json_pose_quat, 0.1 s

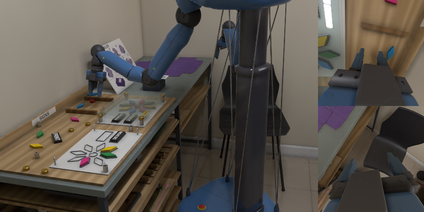R 441 -469 971, 41 -28 -87, -29 -94 17, 94. L 545 460 918, 1 20 -98, 86 50 11, 41. Base. Camera -1111 1428 1533, 71 -61 -35, -66 -75 -5
{"right": {"position": [0.441, -0.469, 0.971], "rotation": [0.117, 0.958, -0.125, 0.230], "gripper": 0.094}, "left": {"position": [0.545, 0.460, 0.918], "rotation": [0.048, -0.494, -0.864, -0.090], "gripper": 0.041}, "base": [0.000, 0.000, 0.000]}

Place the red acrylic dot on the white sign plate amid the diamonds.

{"left": {"position": [0.601, 0.440, 0.918], "rotation": [0.064, -0.495, -0.864, -0.061]}}
